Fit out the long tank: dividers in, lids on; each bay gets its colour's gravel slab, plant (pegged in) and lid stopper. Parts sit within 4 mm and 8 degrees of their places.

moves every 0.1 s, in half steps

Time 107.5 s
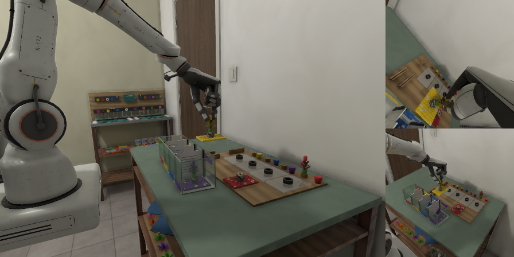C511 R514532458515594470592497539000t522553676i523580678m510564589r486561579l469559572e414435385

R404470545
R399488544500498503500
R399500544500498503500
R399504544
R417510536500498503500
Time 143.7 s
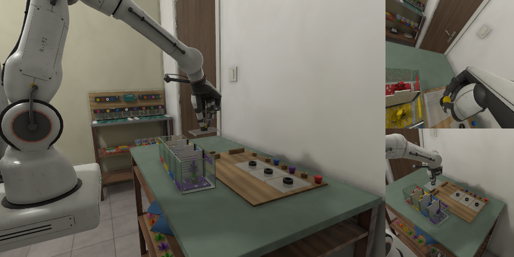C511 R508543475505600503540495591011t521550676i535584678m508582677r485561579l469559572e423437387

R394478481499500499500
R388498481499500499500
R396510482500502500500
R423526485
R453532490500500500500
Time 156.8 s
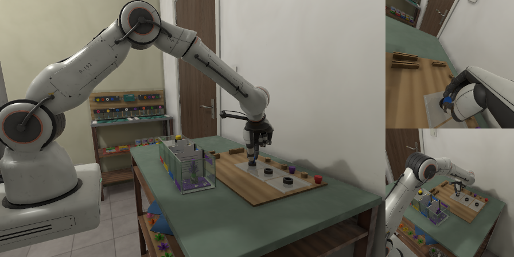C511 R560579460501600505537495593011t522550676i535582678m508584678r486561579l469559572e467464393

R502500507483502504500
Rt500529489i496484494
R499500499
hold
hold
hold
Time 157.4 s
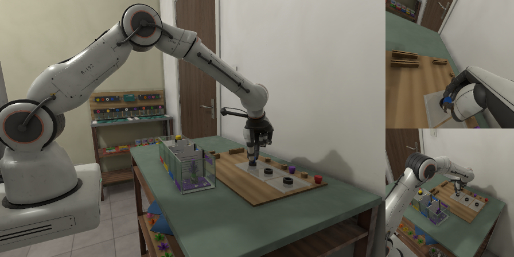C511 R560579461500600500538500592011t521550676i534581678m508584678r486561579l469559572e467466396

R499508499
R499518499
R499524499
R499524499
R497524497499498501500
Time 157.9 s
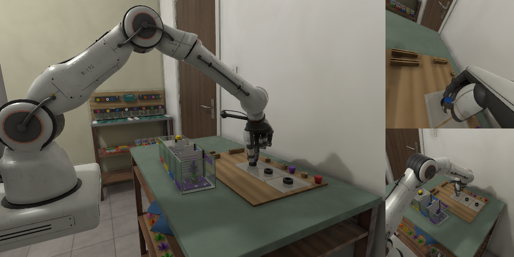C511 R560581461500600501538499592011t521549676i534581677m508584677r486561579l469559572e468467396

Rt504532488i496486495m500486494
hold
hold
R497504497
R499488499
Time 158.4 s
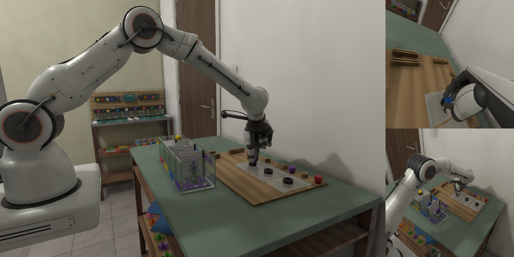C511 R560581461500600501537499593012t522550676i534581678m507584677r486561579l469559572e468467396

R499474499
R500462500
R499472499
R499490499
hold
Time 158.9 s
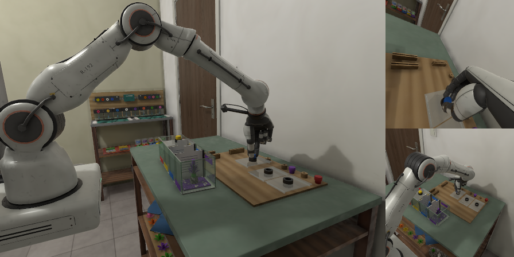C511 R560576461500600500537500593012t522550676i534582678m507584677r486561579l469559572e466465395

hold
hold
R483470495
R463442494501502499500t502530488i497484493m500484493
R437428490
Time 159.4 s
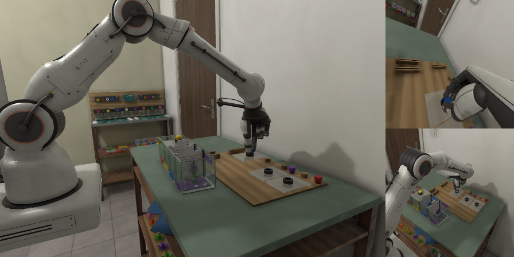C511 R557570460500600501538499592012t522550676i534582678m507584677r486561579l469559572e462460394

R417436485501502499500
R408438483500502497500
R407436481
R407436481500500500500
R408440483500502500500
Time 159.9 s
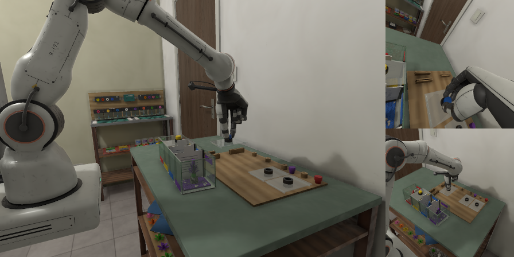C511 R533553456504600502540497592011t522550676i534581678m507584677r486561579l469559572e438442387

R403444483500502500500
R398448482500502500500
R395464479500500500500
R393482479500500500500
R390498480500502500500
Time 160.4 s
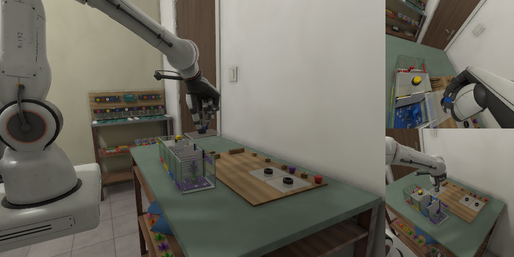C511 R506542452507600503541495591011t522550676i534581677m507584677r486561579l469559572e410434376

R394512481500502500500
R420526485
R453532490
R480522496500500503500
hold
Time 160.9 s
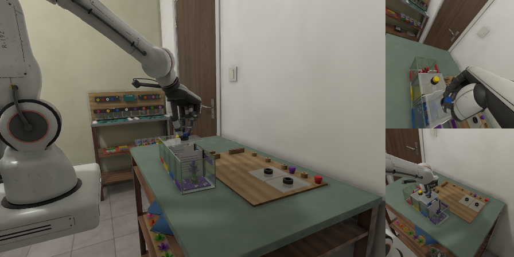C511 R489548449508600503543494590011t522550676i534581677m507584677r486561579l469559572e397434369

hold
hold
hold
hold
R501500499
Rt503530488i496485494m500483492
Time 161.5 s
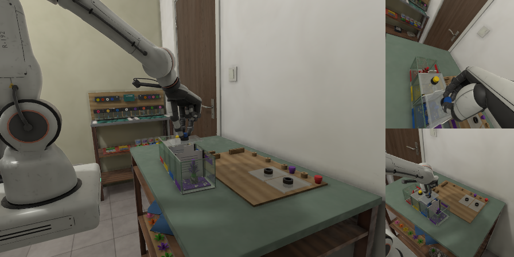C511 R489548449507600503542494590011t522550676i534581677m507584677r486561579l469559572e398433369

hold
hold
hold
R501504499500498500500
R501510499500498503500
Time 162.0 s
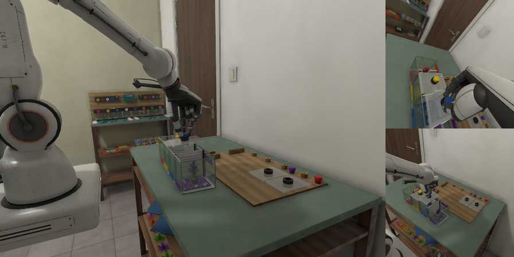C511 R489548449507600503542495591011t522550676i534582678m507584677r486561579l469559572e398433370

R501520499
R501524499
R499522499
R499514499
R496508499
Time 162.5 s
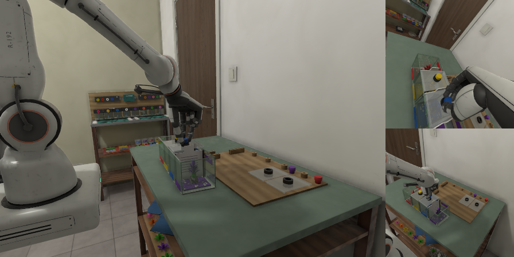C511 R489554449505600503542495591011t522550676i534582678m507584677r486561579l469559572e402433372

R494504498
R497504497499500501500
R503504500499500504500
R507504501498500509500
R507504501496500510500
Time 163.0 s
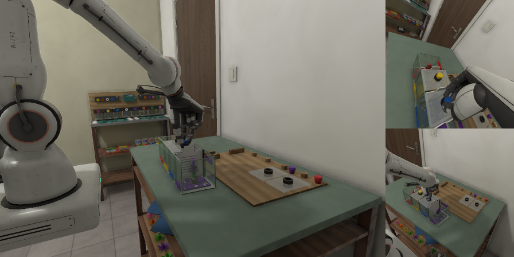C511 R489555449501600502542498591011t522550676i534582678m507584677r486561579l469559572e404433373

R504504501
R501504499
Rt501530488
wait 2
R499502499t500515495i498492497m501491496
Rt501500500i500499500m500499500
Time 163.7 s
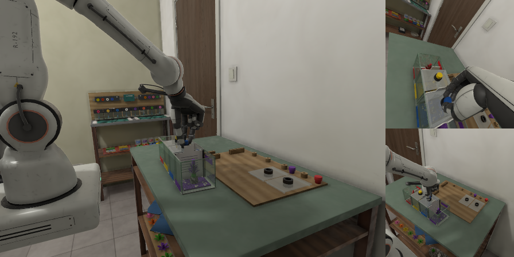C511 R489555449500600501542499591011t522550676i534582678m507584677r486561579l469559572e406433374

Rt500499500i500501500m500501500
Rt500499500i500502500m500502500
Rt500499500i500502500m500503500
Rt500498500i500502500m500504501
Rt499496500i499506500m500507501r500498505l500498504
Rt499496500i499506500m501508502
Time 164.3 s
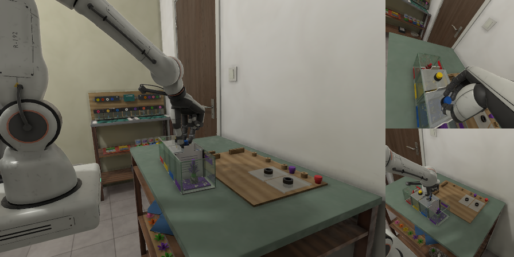C511 R490556449500600501542499591020t522545677i534586678m507586677r486560580l469559573e406433374

Ri500504500m502508502r500497510l501497508
R501494499m502501500l501498506
R510470498m501498500r500500505l501500505
R524448497r500500503l500500502
R556456494500504500500m500498500r500500503l501500503
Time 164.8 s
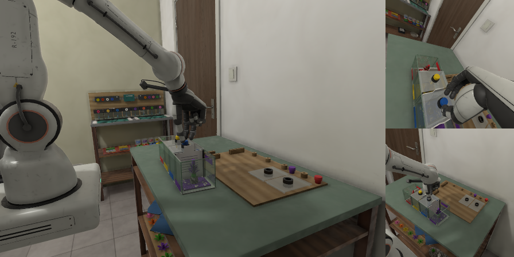C511 R492550449500600501542499591027t522542677i534590678m509591678r486558590l469556582e405433373

R587482492499508501500l500500502
R603506492499508501500r500499502l501500502
R603516492500508500500
R604522491501508499500r500500501
R603524492501508499500
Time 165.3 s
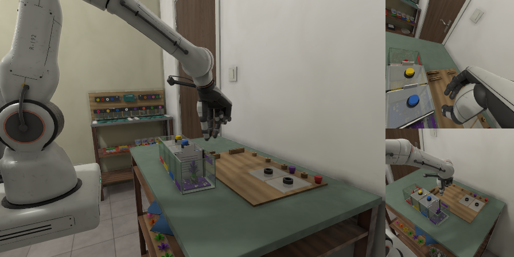C511 R517551447498600500548500588027t522542677i534590678m509590678r486557594l470556584e424436381

R601526491500508497500
R601528491501510496500
R600528493501510496500
R601528491500508497500
R600526493500508497500
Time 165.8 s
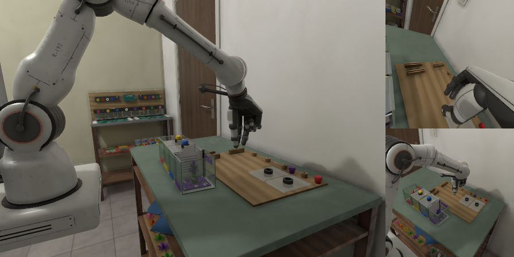C511 R542558445498600500554501584027t522542677i534590678m509590678r486557594l470556584e446446386

R599526494501508496500
R597526493501508496500
R600526493501508496500
R602528494501508496500
R600528493501508496500
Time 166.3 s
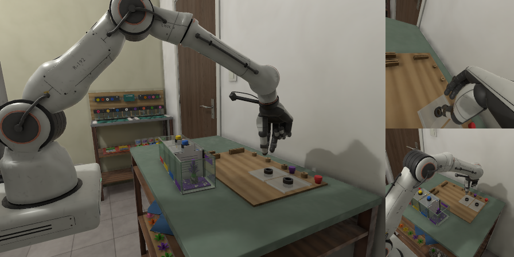C511 R572566443498600500560501580027t522542677i534590678m509590678r486557594l470556584e466462388

R597526493501508496500
R595526493501508496500
R571528496500508497500
R544528499
R518516500
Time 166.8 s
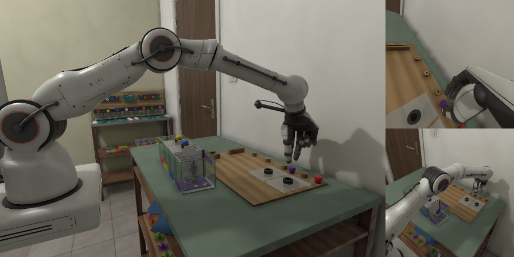C511 R593574442497600500565502576027t522542677i534590678m509590678r486557594l470556584e480482390

R506504500
hold
R499496501500500497500
hold
R499502499
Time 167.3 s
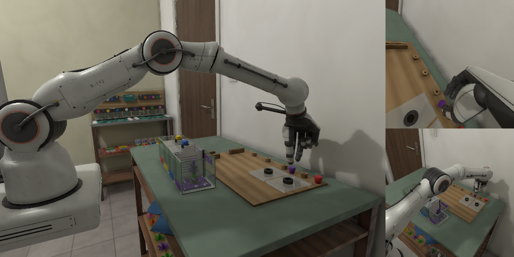C511 R594575442499600500565501576027t522542677i534590678m509590678r486557594l470556584e480483390

R499518499
R499534499
R499538499
R499530499
R499516499
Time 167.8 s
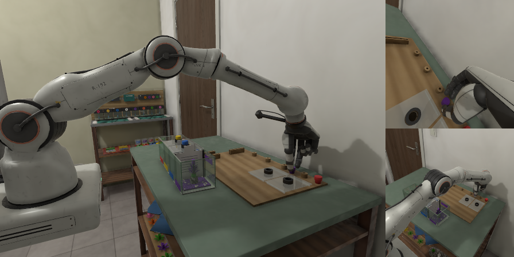C511 R594583442499600500565501576027t522542677i534590678m509590678r486557594l470556584e482486390

hold
hold
Rt500502500i500497500m500497500
Rt500505500i500495500m500495500
Rm500495500
Rt500504500i500495500m500495500
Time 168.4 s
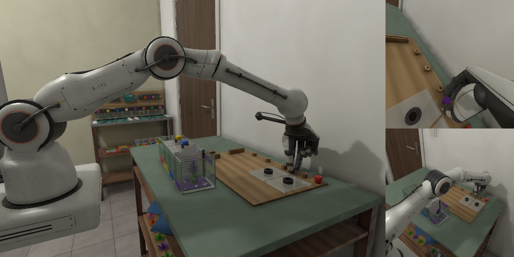C511 R594583442499600500565500576020t522545677i534587678m509587678r486557594l470556584e482486390

Rt500504500i500495500m500495500
Rt500499500i499500500m500498500
Rt501512496i498495498m499495497r500500498l500500499
Rt502525492i498490496m499490495r500500496l500500496
Rt503534487i497484494m499486493r500500496l501500496
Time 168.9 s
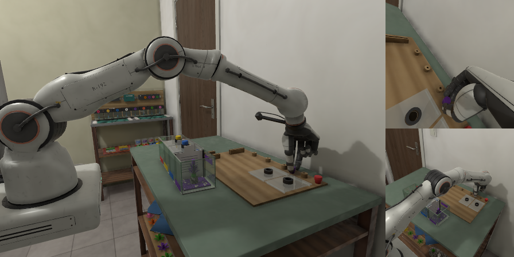C511 R594583442499600500565500576014t522548676i533585678m509583677r486557592l470556583e482486390

Rr500500496l501501496
Ri497482494m499485493r500500496l501501496
Rr500500496
Rr500501496l500501497
Rr500501496l500501497
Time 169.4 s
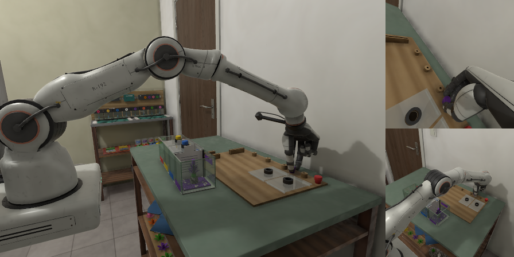C511 R594583442499600500565500576011t522551676i535585678m508582677r486557586l470557577e482486390

hold
R496498499t503529489i495481493r499501496l500501497
hold
hold
Rm500487494r500502498l500501499
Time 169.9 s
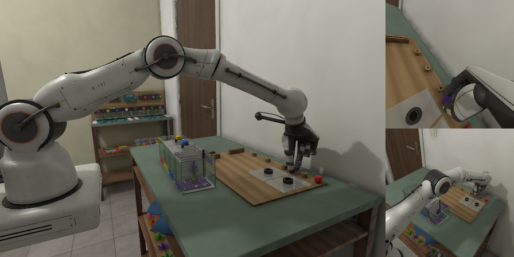C511 R594583442499600500565500576011t522551676i534585678m508581677r486559580l469559573e481486390

hold
hold
R491474498501498499500
R480452496505496497500
R463448491511488494500
R444468485516480491500
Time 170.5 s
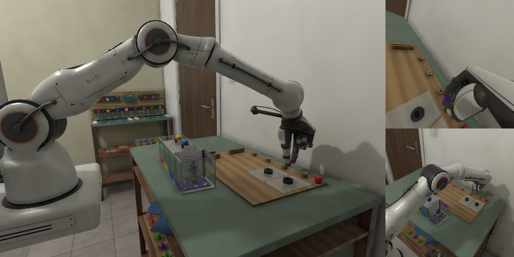C511 R589575441503600506560494580011t522551676i534585679m508581677r486560580l469560573e478477388

R434482481519476488500
R431488481521474489500
R430494483521474492500
R434500484519476493500
R452510487515482495500
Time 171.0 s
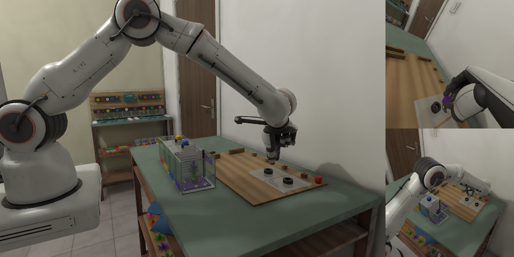C511 R573573438511597523541475588011t522551676i534585678m508581677r486560580l469560573e470465381

R471518493510488498500
R487516497
hold
Rt502529489i496480492r499501499
hold
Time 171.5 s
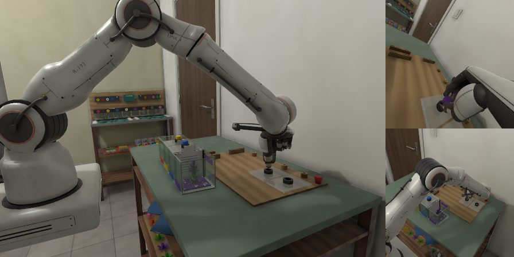C511 R569575438511596527536471588011t521551676i534585678m508581677r486560579l469560572e471465379

hold
R499504499
R498508496
R498510496
R499506499
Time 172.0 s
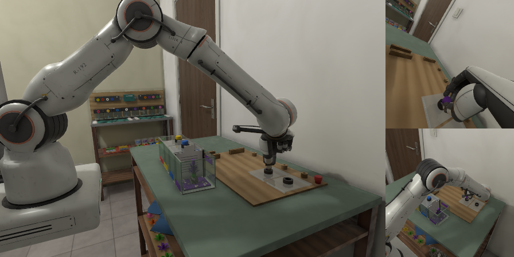C511 R569578437510596527536471588011t521550676i534585678m508581677r485561579l469560572e471466379

R497502497
R497500495
R495498493
R497498495497500500500
R500498503485500505500
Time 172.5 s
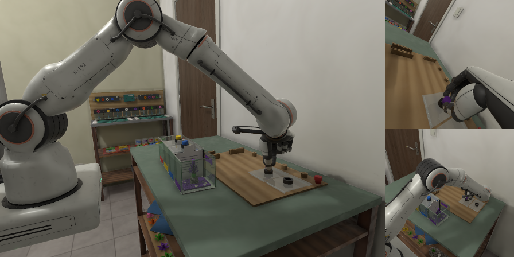C511 R569578436510596527536471589011t521550676i534585678m508581677r485561579l469560572e471466379

R502498513472500510500
R504498517467500513500
R505498515467500513500
R505500510476500508500
hold
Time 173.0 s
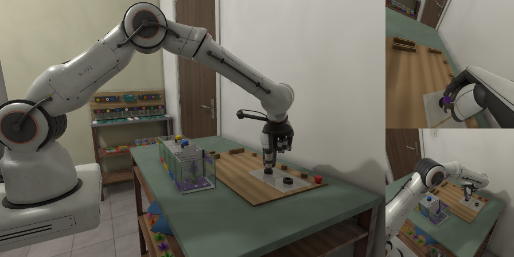C511 R570579438499600501538500593011t521550676i534584678m508581677r485561579l469560572e472468386

R499500499497500500500
R499500499499500499500
hold
Rt504529489i496479492
hold
